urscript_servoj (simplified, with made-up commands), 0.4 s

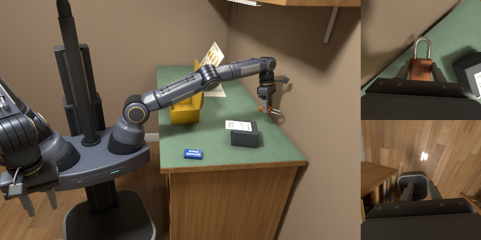R joints -19 21 -4 97 -19 69 23, 442 -155 131, 0 0 -100, 1 -100 0, 40. L joints 72 48 -43 21 46 89 -62, 195 840 93, 21 10 -97, 43 -90 0, 55. Torso joints 426. Base. Camera 958 -23 626, -78 38 -50, 43 90 2
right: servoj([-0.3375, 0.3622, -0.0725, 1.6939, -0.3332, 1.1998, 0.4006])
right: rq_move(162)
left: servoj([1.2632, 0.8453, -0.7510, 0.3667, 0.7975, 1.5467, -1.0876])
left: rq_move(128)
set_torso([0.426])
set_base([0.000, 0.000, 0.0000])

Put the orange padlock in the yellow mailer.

right: servoj([-0.3352, 0.3630, -0.0732, 1.6962, -0.3329, 1.1956, 0.3986])
left: servoj([1.0940, 0.7214, -0.8363, 0.6624, 0.7719, 1.4480, -1.1669])
left: rq_move(151)
set_torso([0.427])
set_base([0.000, 0.000, 0.0001])
